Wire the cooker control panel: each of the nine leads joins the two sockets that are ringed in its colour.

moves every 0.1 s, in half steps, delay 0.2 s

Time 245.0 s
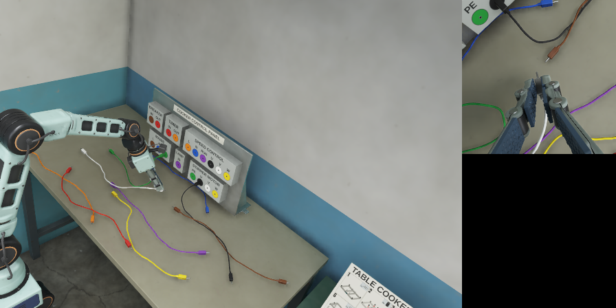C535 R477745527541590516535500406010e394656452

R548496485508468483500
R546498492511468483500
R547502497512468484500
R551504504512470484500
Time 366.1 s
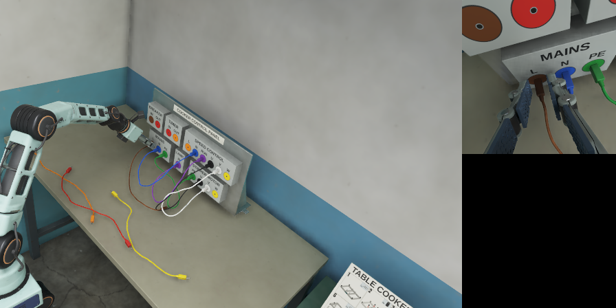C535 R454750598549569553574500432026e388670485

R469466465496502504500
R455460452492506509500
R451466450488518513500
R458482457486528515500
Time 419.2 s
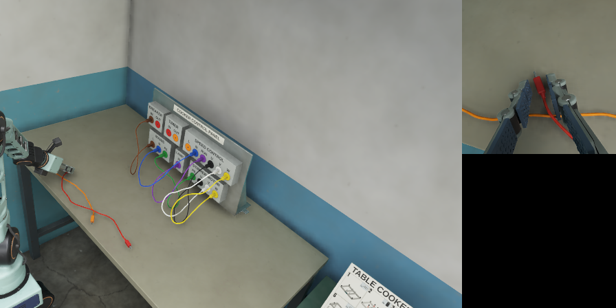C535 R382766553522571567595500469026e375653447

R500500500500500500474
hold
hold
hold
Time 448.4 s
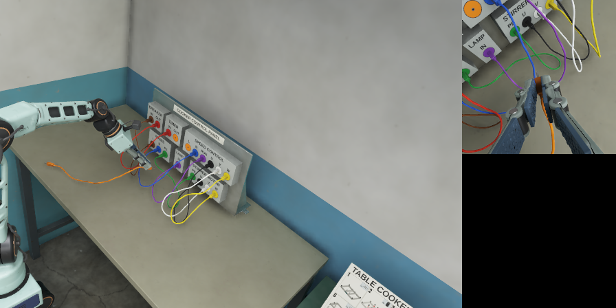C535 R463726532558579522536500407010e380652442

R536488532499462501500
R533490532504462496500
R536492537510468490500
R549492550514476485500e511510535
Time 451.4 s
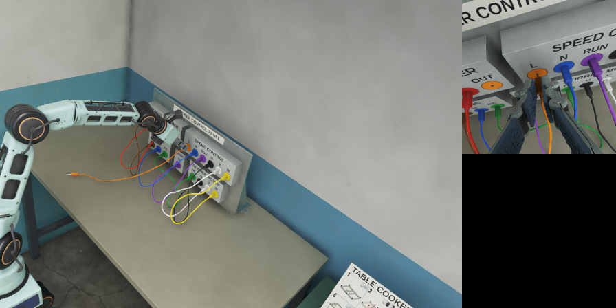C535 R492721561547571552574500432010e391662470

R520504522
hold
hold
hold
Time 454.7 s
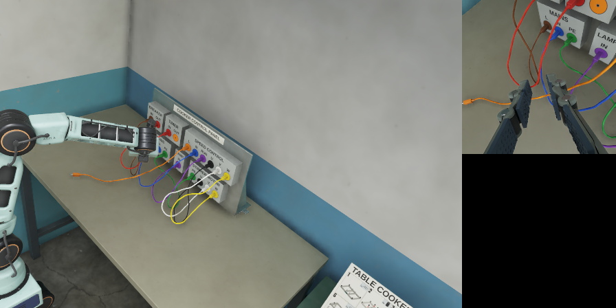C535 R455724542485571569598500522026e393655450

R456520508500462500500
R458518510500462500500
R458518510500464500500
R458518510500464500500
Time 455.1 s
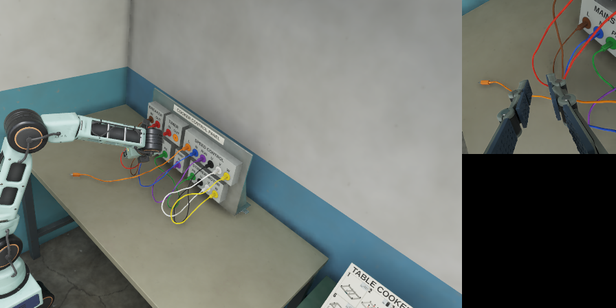C535 R446728544466571562587500549026e397658457

R456518511500464500500
R458520512500462500500
R456518511500462500500
R456518511500462500500
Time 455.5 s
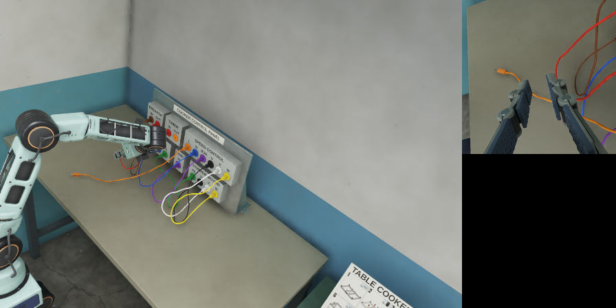C535 R437732546451571550571500571026e401661464

R455518510501462501500
R455520512500462503500
R456520511499464501500
R456518511500464500500e502526541
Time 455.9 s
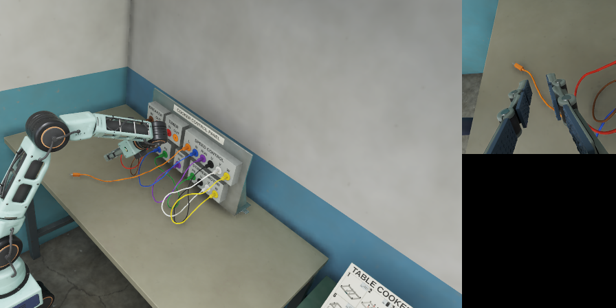C535 R427736548438571534548500588026e404665471

R455518510500462500500
R455518512500462500500
R456518511500464500500
R456518511500464500500
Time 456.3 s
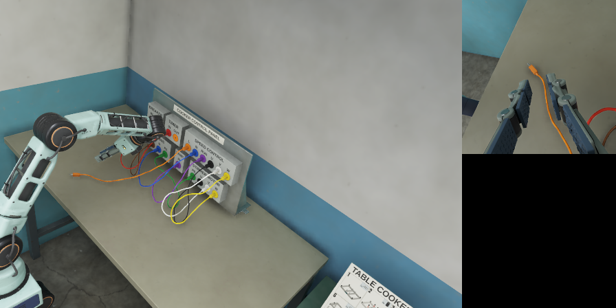C535 R417740550431571515521500598026e406671480

R456518511500464500500
R461516510501470501500
R465514508501478501500
R469512506500484500500
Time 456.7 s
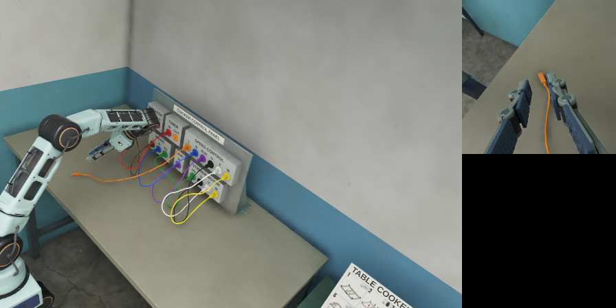C535 R408744553430571495493500600026e406677488

R472510506500490500500
R483508503
R490506502
R494502503500500500500
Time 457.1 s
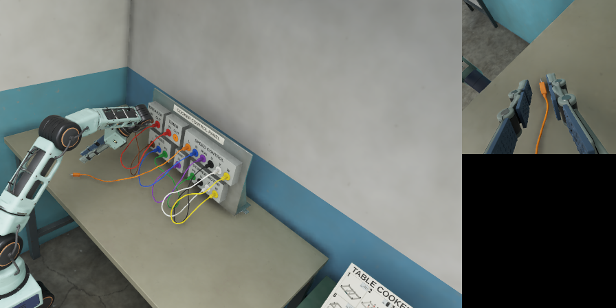C535 R401747554431571486480500598026e404680491

R496500502
hold
hold
hold
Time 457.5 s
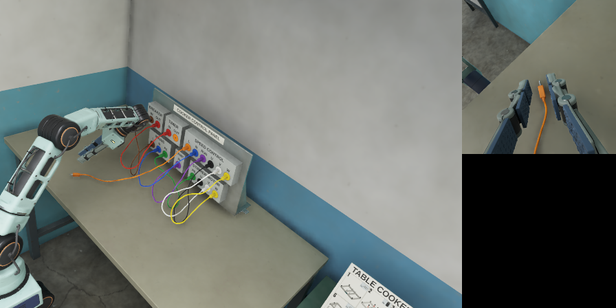C535 R399748555431571486479500598026e403680492

R497510497
R493524496
R487542493
R484558491e489500506
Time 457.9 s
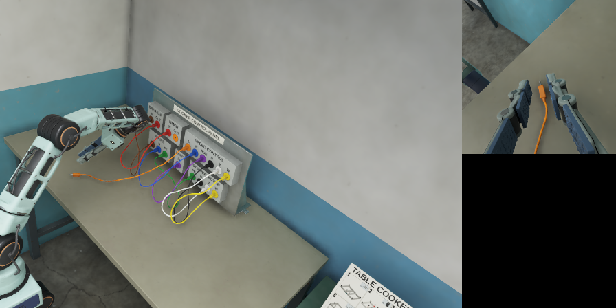C535 R399749554431571486480500598026e403680491

R487558490500502500500
R491550495
R497536497
R497526500
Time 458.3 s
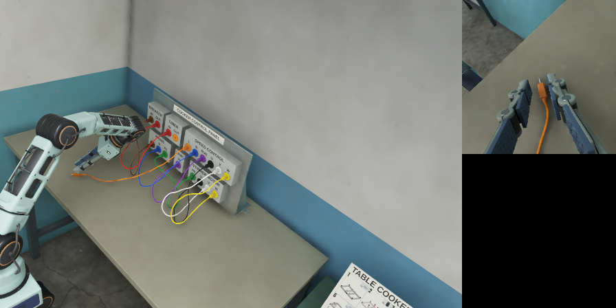C535 R396761553430570486480500598026e402680492

R500516500
R500510500
R500506500
hold
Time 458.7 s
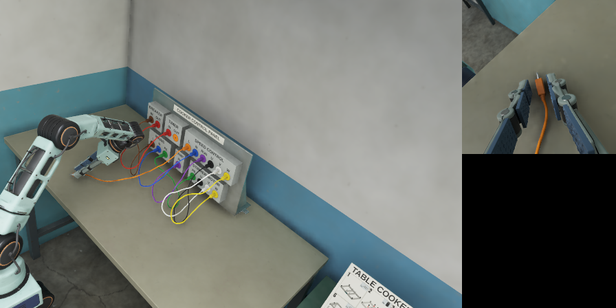C535 R395766552430570486480500598026e402681494

hold
hold
R500500500500500500474
hold
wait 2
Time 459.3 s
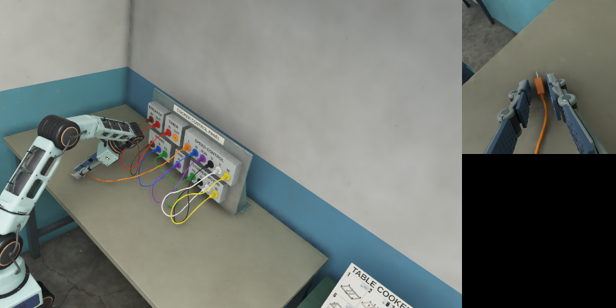C535 R395767552431571486480500598026e402681494

hold
hold
R500492500
R500480500
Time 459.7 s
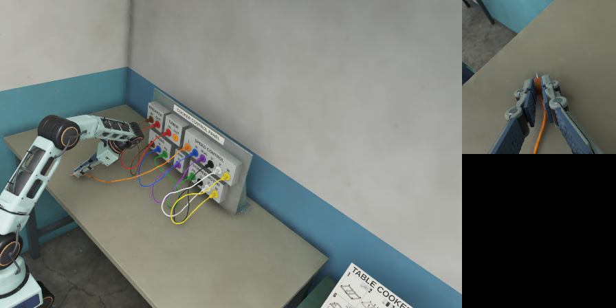C535 R395767552430571486480500598010e402681494

R504462498500504500500
R511444497500512500500
R518438495500522500500
R521454492500532500500
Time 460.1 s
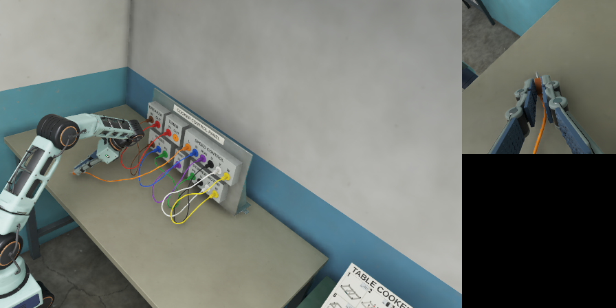C535 R396762552430571487481500598010e402680492

R524466492499538501500e489464456
R525470494499538501500
R525472494500538500500
R530472492500538500500
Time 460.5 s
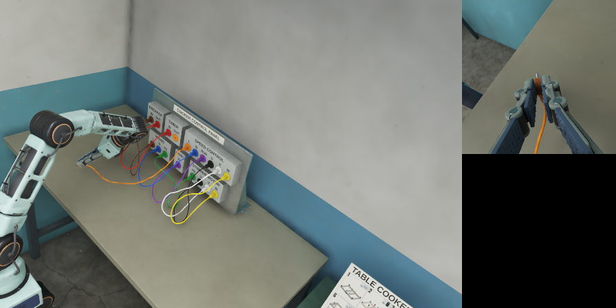C535 R400752551429571503504500600010e401672483

R530476492500538500500
R531478494499538499500
R531478491500538500500
R531478491500538500500
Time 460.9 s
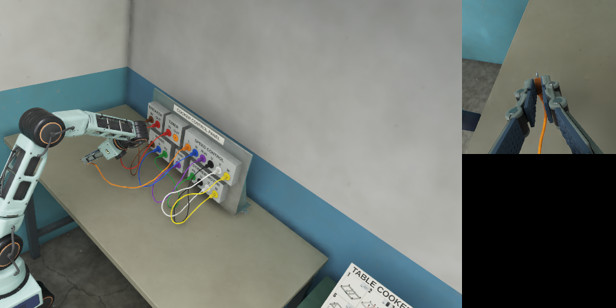C535 R406746549433570523532500595010e398665473

R532480492500538500500
R532480492499538499500
R532480492499538499500
R531480491500538500500
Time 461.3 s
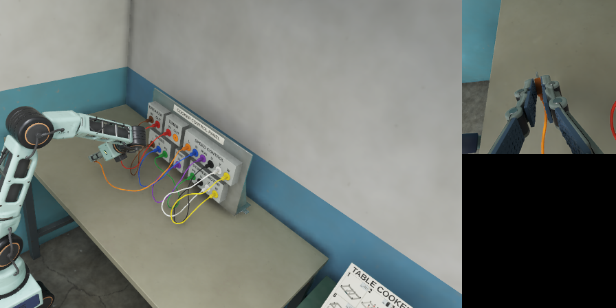C535 R413741548442570541558500581010e395659463

R531482491501538499500
R532480492500538497500
R531480494499538499500
R530480495497538500500
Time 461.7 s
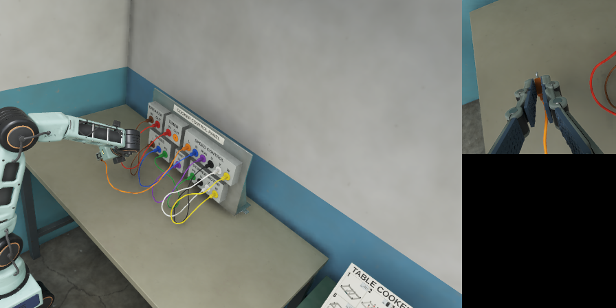C535 R420737546457570556579500561010e390655452

R531480494496538499500
R531480494493536496500
R531482496490538496500
R531482499489538497500
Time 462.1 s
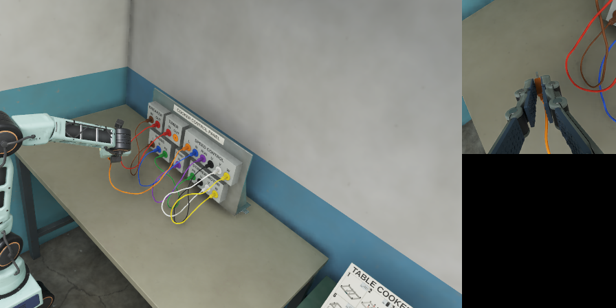C535 R427733544475572565593500536010e385653442

R530482501489536497500
R531482502487536499500
R531484505486536500500
R533484506489538500500
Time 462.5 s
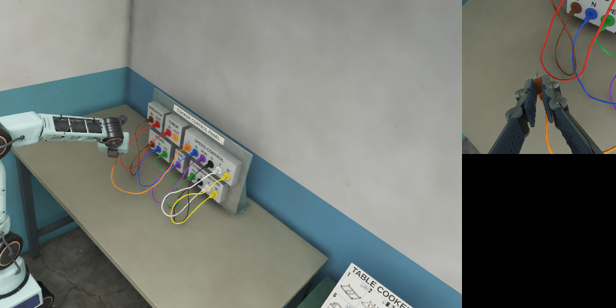C535 R434729544495577563600500509010e382652436

R533486506490538502500
R534488508493538502500
R534490510496538502500
R533488512499538501500
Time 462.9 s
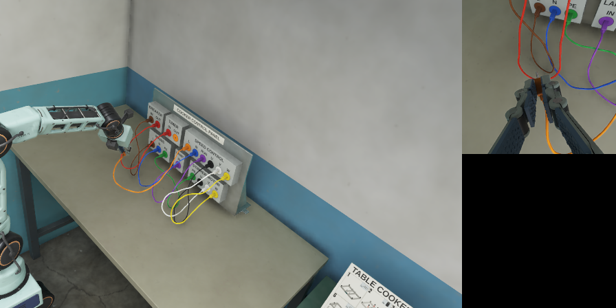C535 R441725545511583555598500481010e382652437

R534488513500540500500
R534492513500540500500
R537492519503538497500
R545492526508534494500
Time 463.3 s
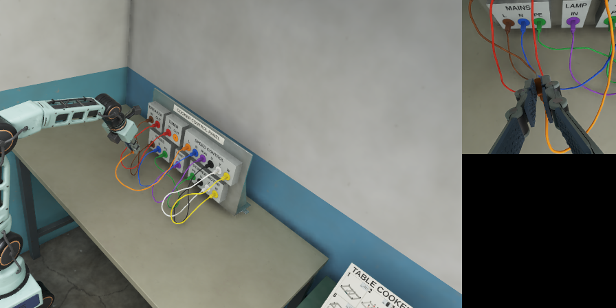C535 R448723548525584548589500454010e383652442

R558494541514526488500
R571498559518512484500
R573500569518502484500
R562502562515500487500
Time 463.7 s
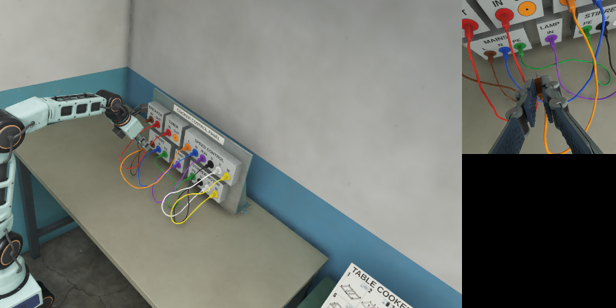C535 R458721554540580544575500433010e384654449

R546502547511500491500
R532502533506500494500
R520500519e505508524
R512500514e500506517
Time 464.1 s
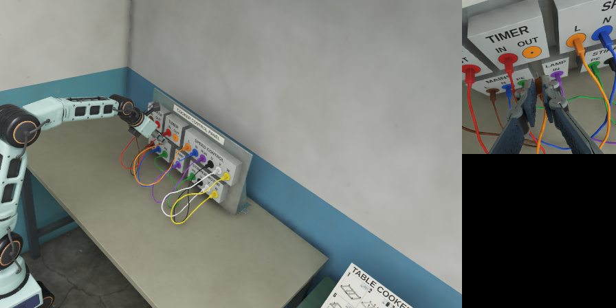C535 R471722567547572551574500432010e389657460

R506500508
R504502504
hold
hold
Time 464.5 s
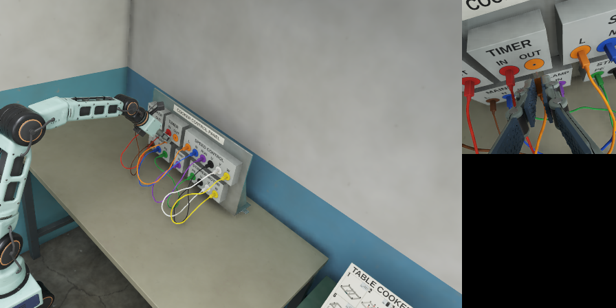C535 R474722570548571552573500432010e390659464

hold
R503498506
R507496510
R510498512
R510500512
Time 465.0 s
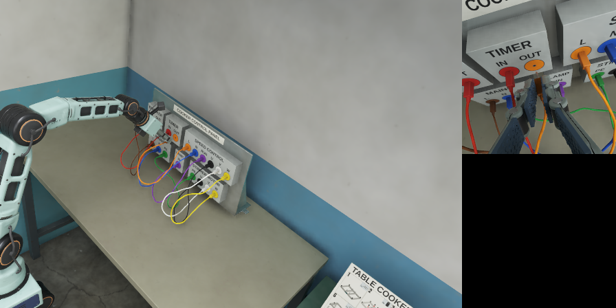C535 R475722571548571552574500432010e390659465

R510500512
R509500508
R506500506
hold
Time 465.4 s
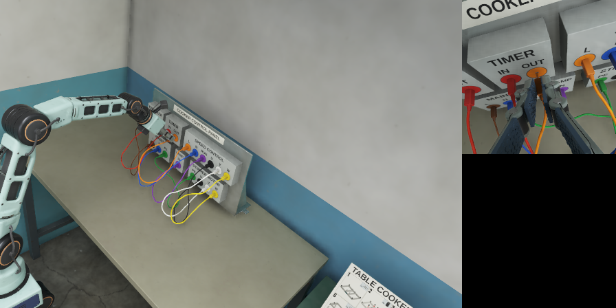C535 R477721574548571552574500432010e392660468

R504500504
hold
R506500506
R510500510503500497500
R517500517504500496500
R519500521504500496500
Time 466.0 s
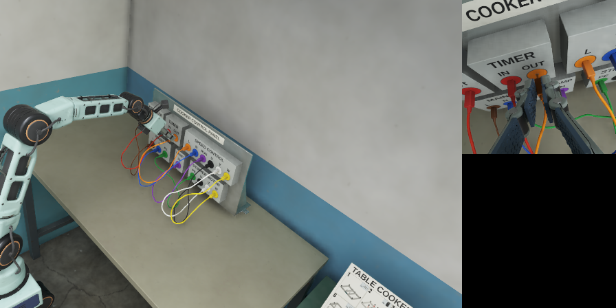C535 R477721574548571552574500432010e393661468

R522500523
R522502523507500496500
hold
R517500517
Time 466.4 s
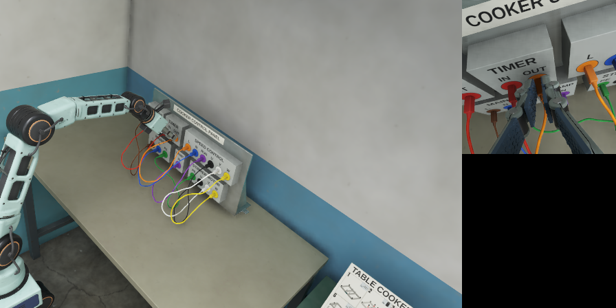C535 R479721576548571552573500432010e394662470

hold
R516500515504500496500
R510500510
R503500503503500497516
R501500501501500499500
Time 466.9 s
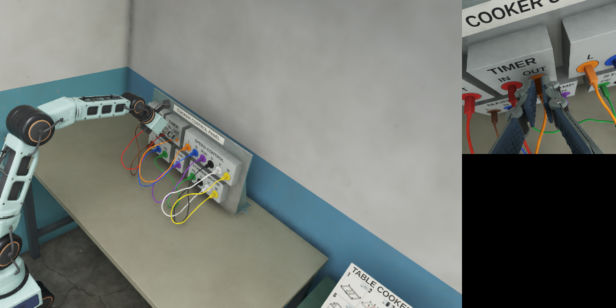C535 R479721576548571552574500432010e394662470

hold
hold
hold
hold
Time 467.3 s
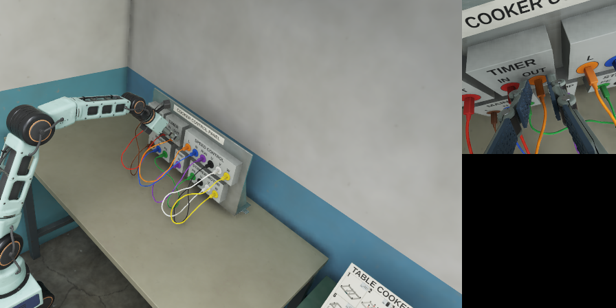C535 R479721576548570552574500432026e394662469

hold
R494490492
R484480482
R467468465496500504500
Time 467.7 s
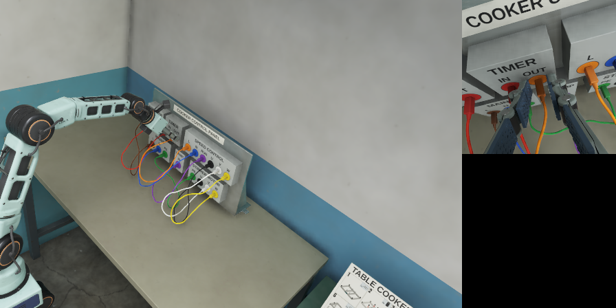C535 R479721576548570553574500432026e393661469

R451468448490500510500
R439480431485500513500
R431500421483500515500
R436506414486500512500
